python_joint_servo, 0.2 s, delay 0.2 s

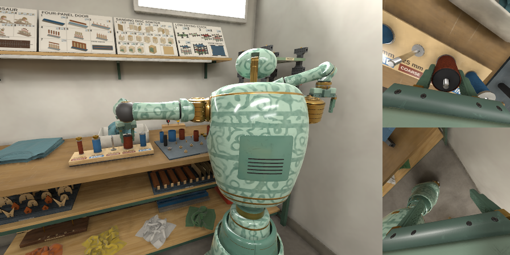R joints 111 -20 63 124 10 140 15, 319 -419 267, 0 0 -100, 0 -100 0, 110. L joints 101 106 -92 85 -123 105 -14, 298 678 85, 1 0 -100, 64 -77 0, 53. Torso joints 248. Base. Camera -737 209 445, 96 7 -26, 7 -100 -1
right.servo_j([1.939, -0.351, 1.096, 2.169, 0.177, 2.450, 0.263])
right.gripper.move(0.110)
left.servo_j([1.766, 1.845, -1.605, 1.491, -2.145, 1.838, -0.240])
left.gripper.move(0.053)
torso.move(0.248)
base.move(0.000, 0.000, 0.000)

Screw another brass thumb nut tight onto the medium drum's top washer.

left.servo_j([1.765, 1.844, -1.605, 1.489, -2.145, 1.838, -0.241])
left.gripper.move(0.066)
